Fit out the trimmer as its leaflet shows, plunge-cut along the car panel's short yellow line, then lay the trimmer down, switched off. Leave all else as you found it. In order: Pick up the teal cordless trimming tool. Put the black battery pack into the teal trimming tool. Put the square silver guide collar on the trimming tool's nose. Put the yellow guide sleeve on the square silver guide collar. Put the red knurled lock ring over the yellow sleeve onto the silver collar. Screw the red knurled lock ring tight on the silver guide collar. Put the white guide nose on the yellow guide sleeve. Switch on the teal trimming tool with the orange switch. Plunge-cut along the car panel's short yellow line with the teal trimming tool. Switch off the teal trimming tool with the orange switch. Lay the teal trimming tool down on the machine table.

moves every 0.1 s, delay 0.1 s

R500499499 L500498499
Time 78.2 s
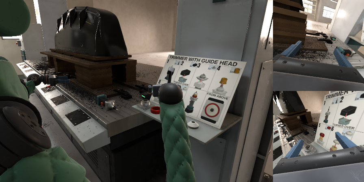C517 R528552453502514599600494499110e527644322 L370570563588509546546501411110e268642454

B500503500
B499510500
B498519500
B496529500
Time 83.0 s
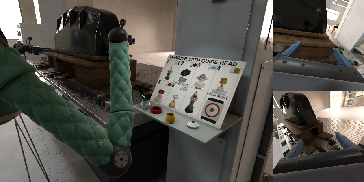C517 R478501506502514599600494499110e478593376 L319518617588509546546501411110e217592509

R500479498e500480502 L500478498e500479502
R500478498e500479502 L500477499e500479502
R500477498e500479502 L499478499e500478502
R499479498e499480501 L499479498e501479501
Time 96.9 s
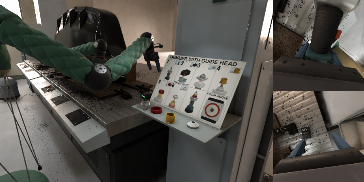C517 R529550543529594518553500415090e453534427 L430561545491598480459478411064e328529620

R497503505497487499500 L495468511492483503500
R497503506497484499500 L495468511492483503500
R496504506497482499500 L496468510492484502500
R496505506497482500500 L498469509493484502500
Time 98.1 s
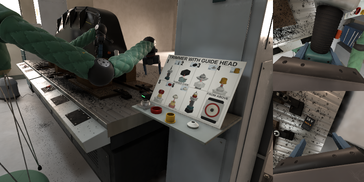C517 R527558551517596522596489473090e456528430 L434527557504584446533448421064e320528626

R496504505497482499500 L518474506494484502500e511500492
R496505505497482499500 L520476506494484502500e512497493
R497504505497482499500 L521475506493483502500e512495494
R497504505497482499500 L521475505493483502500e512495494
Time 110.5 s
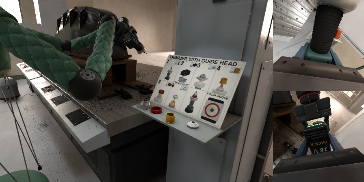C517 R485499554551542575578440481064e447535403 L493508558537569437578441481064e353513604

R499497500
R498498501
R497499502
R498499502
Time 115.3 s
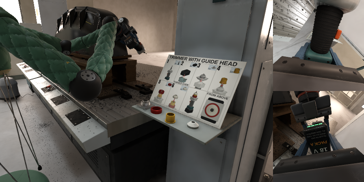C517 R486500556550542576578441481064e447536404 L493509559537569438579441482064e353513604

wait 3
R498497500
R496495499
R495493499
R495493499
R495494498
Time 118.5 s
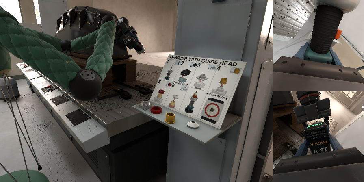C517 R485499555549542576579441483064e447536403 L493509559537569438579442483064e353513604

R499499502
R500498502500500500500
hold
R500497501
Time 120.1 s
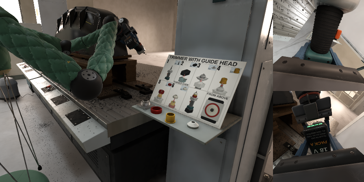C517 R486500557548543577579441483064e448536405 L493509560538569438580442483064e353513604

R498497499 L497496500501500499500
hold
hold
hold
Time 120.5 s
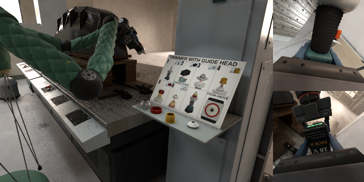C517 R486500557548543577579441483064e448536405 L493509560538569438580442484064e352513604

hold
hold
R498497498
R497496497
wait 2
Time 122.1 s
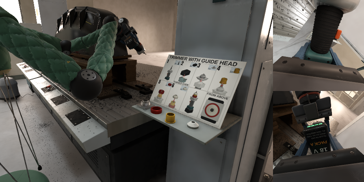C517 R486500557548543577579442483067e447536405 L493509560538569438580442483064e353513604

R497498499
R496497497
R493493492
R489489486
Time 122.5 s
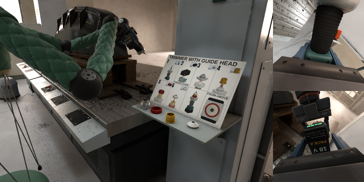C517 R486500556548543577579442483086e447536404 L493510560538569438579442483064e352513604

R484485479
R482483471500501500500
R483483464500502502500
R488485460500505504485 L497496500501500498500
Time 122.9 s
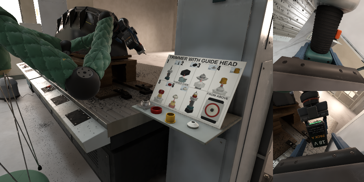C517 R481495547548543576579442483086e447532395 L493509560538569438579442483064e352513604

R499492460499509507500 L497498497502501496500
R509500462498512510500 L496501495503503493500
R516505465498514511500 L495504492505504490500
R518506466499515511500 L494508489506505488500
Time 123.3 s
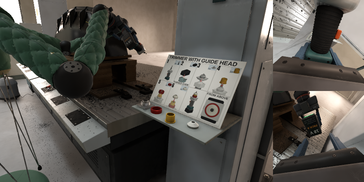C517 R481493528553550569583451472071e444524380 L493511558541568439575437479064e350517605

R517506466499514511500 L493509485507505485500
R516506466498514511500 L493508485507505484500
R516505466498514511500 L492508484507506484500
R516507466499515511500 L492508484507507484500
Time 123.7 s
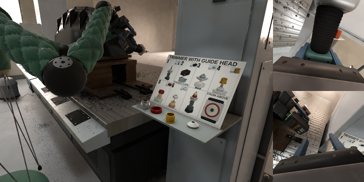C517 R490496514557560556582464455071e442519371 L491516552551564442557425467064e345525606

R515510467499514510500 L493509484506506485500
R514513467498514511500 L493510484507506484500
R513517467498514511500 L492510483507506484500
R511521469499514511500 L492509484507506484500
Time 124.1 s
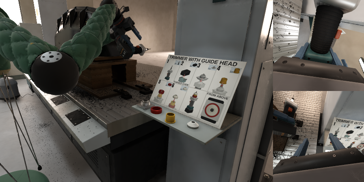C517 R496501501557569544577475441071e439517366 L489522545558558443538419455064e341532605

R510527469499515511500 L492509483507506483500e493523488
R509532471498514511500 L492509483507506484500e493522487
R507537473498514511500 L492509484507506484500e493519489
R504542474499514511500 L493509484506506484500e493517491
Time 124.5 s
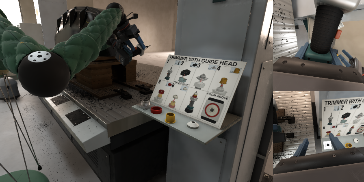C517 R502515487551580530564487425071e434518359 L486528537566549443511419443064e334544602

R503547477499513510500 L492511483506506484500
R501549479498512509500e488522500 L492509483506506484500
R500550480498512509500 L492509483507506484500
R499549482499511509500 L492509482507506484500
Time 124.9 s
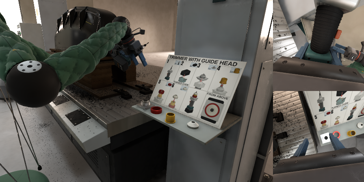C517 R504533478544587521552494415071e429523357 L485533530571539442490424436064e330550600

R499547483499511508500 L492510482507506484500
R499544484499510507500 L493513483507506484500
R499539486499509507500 L493516482507507484500
R499530488499507505500e494516507 L494518481506507484500
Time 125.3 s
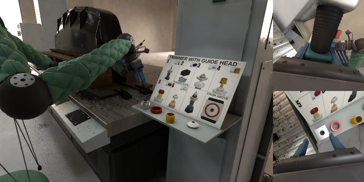C517 R504557470535593513536499407071e422532356 L482541522573527438464439430064e325558596

R499518492499504503500 L495519482506506485500
R498511495500503502500 L495521481507506485500
L495524480507506484500
L497526480506506484500
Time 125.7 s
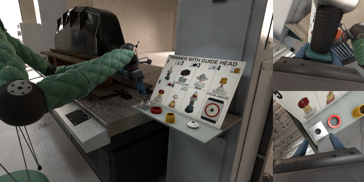C517 R504565467531595510531500405071e420535356 L481549514572519434447454429064e323563591

R499497500 L497528481506506484500
L498529480507506485500
L498531479507506485500
L498529480506505485500
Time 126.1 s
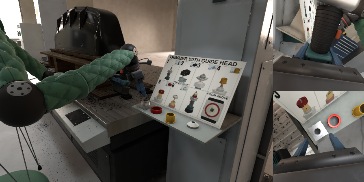C517 R504565467531595510530500405071e420535356 L480563506569509428432476431064e320572578

L497527482505505487500
L498520485504504490500
L499513489503503492500
L498507494502502495500
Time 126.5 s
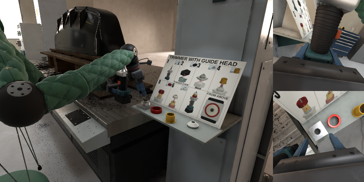C517 R504565467531595510530500405071e420535356 L480576498564501424424495436064e319579562

hold
hold
hold
L499496500
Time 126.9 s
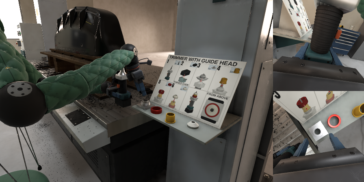C517 R504565467531595510530500405071e420535356 L480579496563500422422500437064e320580559

R499501500500500500503
R502507501
R504513502
R506519504500500500497
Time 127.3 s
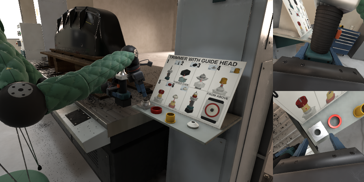C517 R505568467531595510530500405074e420536357 L480579496563500422422500437064e320580559

R507522504
R507521503
R505517501
R503514501
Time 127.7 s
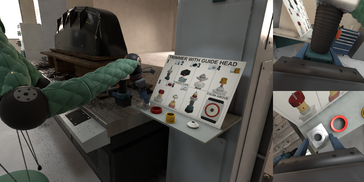C517 R509578469530595510530500405069e420539360 L480579496563500422422500437064e320580559

R502510501
R500504501
hold
hold
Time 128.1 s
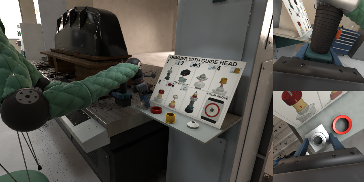C517 R510582469531595510530500405069e420541361 L480579496563500422422500437064e320580559

R499498499500500500460
R499498499500500500460
R499497500500500500460
R498497500500500500460
R498498500500500500490
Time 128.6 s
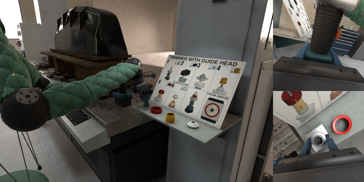C517 R510582469530595510530500405047e420541361 L480579496563500422422500437064e320580559

R498498500500500500490
R498498500500500500490
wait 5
R498490499
R496482498e503500503
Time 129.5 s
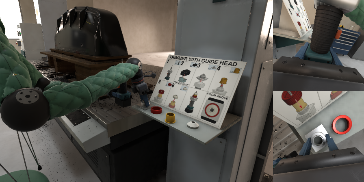C517 R510582469530595510530500405047e420541361 L480579496563500422422500437064e320580559

R494472498
R492463499
R490453503
R487448507
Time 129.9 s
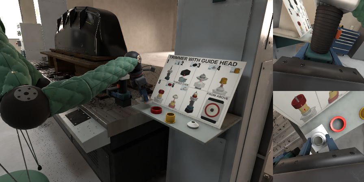C517 R508572468530595510530500405047e421538359 L480579496563500422422500437064e320580559

R485447513e516491511
R485447516e518493516
R484448518e520493519
R484447518e524480514
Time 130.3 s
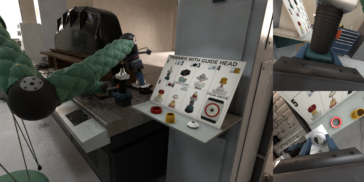C517 R503551473530595510530500405047e427532362 L480579496563500422422500437064e320580559

R484449518e527467509
R484449518500499500500e527460507
R482450519e524474515
R479452522e522489525
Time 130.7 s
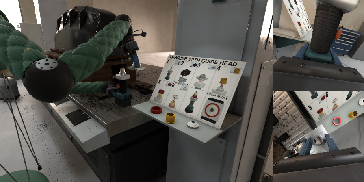C517 R497530481530595509531500405047e437519365 L480579496563500422422500437064e320580559

R473467528e520490525
R468477533e521481522
R467490532e518481518
R468499529e514486516
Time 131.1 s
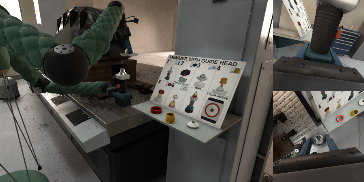C517 R486515492530595509531499405047e447512374 L480579496563500422422500437064e320580559

R478507520e508490509
R488513510e502497502
R494517503
R497518501
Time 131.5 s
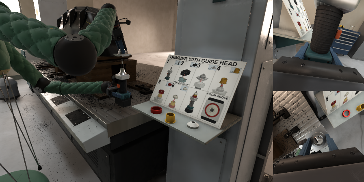C517 R477518501530595510531500405047e450506378 L480579496563500422422500437064e320580559

R498518500
R498518500
R498518500
R498518500
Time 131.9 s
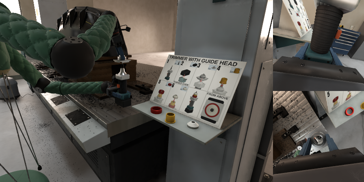C517 R477528502530595510531500405047e448509376 L480579496563500422422500437064e320580559

R498517500500500499500
R498517500
R498515500
R499512500
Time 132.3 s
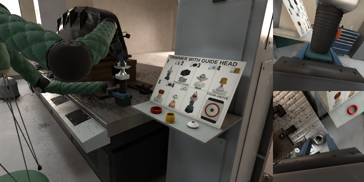C517 R477536502531595510531500405047e447511374 L480579496563500422422500437064e320580559

R498506500
hold
R498498500
hold
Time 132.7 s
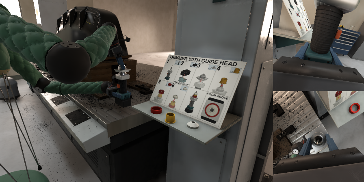C517 R477539502531595510531500405047e447511374 L480579496563500422422500437064e320580559

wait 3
R498499500500499500500
R498500500
R498501500
R498502501
R498503501
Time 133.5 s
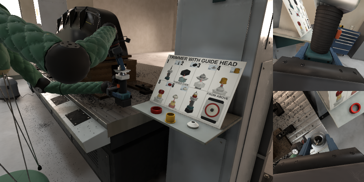C517 R477540502530595510532500405047e446511373 L480579496563500422422500437064e320580559

R498504500
R498504500
R498503500
R498503500
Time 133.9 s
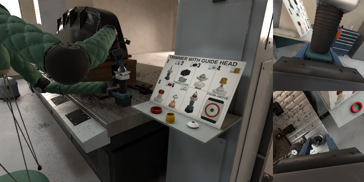C517 R476543502530595510532500405047e446512373 L480579496563500422422500437064e320580559

R498503500
R498502500
R498501500
R498500500
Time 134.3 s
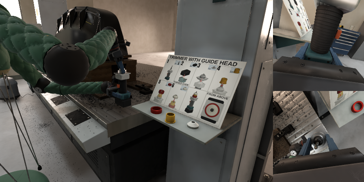C517 R477545502531595510532500405047e446512373 L480579496563500423423500437064e319580559

R498501500
R498501500
R498502500
R498502500
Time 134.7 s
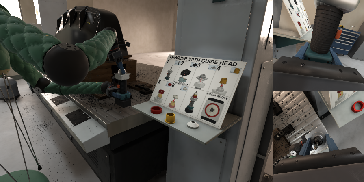C517 R477545502531595510532500405047e445512373 L480579496563500422422500437064e319581559

R498497500500500500500 L498496500500500500500
R498497500
hold
hold
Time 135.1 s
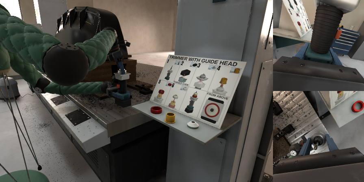C517 R477545502530595510532500405047e445512373 L480579496563500422422500437064e319581559

hold
hold
R498496500
hold
R498496500
R498496500
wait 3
R498498500
hold
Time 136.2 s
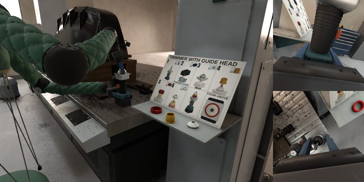C517 R476545502530595511532500405047e445512373 L480579496563500422422500437064e319581559

hold
hold
R498498500
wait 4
R498498500500500500522
hold
hold
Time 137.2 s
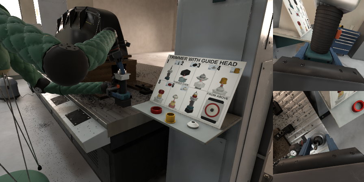C517 R476545502530595511532500405047e445512373 L480579496563500422422500437064e319581559

hold
hold
hold
R496494499
R491488497
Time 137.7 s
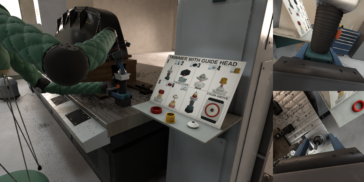C517 R476545501530595511532500405069e445512372 L480579496563500422422500437064e319581559

R484481495
R477476493
R480477487500501500491
R494483478500502500500
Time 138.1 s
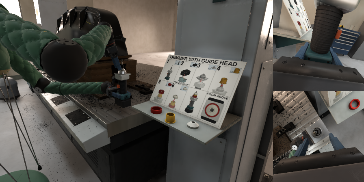C517 R469538499530595511532500405069e445509371 L480579496563500422422500437064e319581559

R512492468500504500500
R527501463500505500500
R535505461500506500500
R537507460500506500500
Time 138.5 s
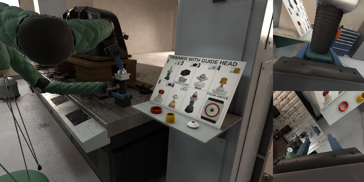C517 R477536485531595509526500403060e441496358 L480579496563500422422500437064e319581559

R536507462500506500500
R536508461500506499500
R535510461500506499500
R536512461500506499500
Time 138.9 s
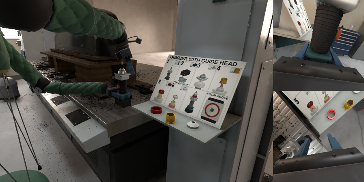C517 R495541467532595506516500401060e435472346 L480579497563500422422500437064e319581559

R535515462500506499500
R534518463500506499500
R533520464500505499500
R533521464500505499500
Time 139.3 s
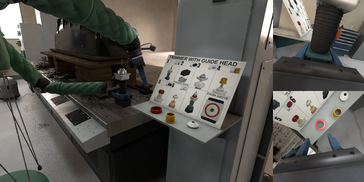C517 R509548453533594503509500400060e433464343 L480579496563500422422500437064e319581559

R532523465499505499500
R530523467499505499500
R528522468500505500500
R524519473500505499500
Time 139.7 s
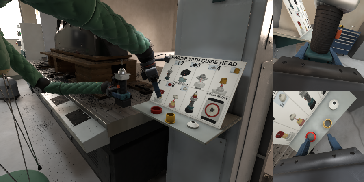C517 R524559438533594500501500400060e432463343 L480579496563500422422500437064e319581559

R518513480500503499500
R511508486500502499500
R506503492
hold
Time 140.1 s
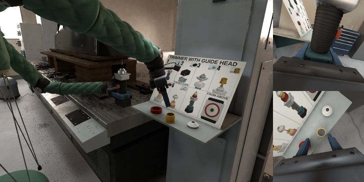C517 R532566430534594499497500400060e433465343 L480579496563500422422500437064e319581559

R499497499
hold
hold
hold
R498503497500501500500
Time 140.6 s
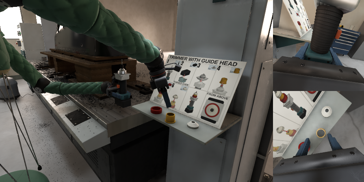C517 R532566429534594499497500400060e433465343 L480579496563500422422500437064e319581559

R498508495
R499513494500501500500
R501516494
R502517497
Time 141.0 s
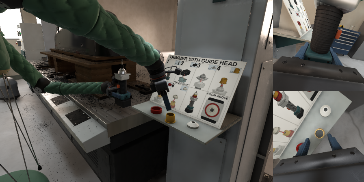C517 R532570428534594499496500400060e433467344 L480579496563500422422500437064e319581559

R504516499
R505515499
R504515500
R503512500
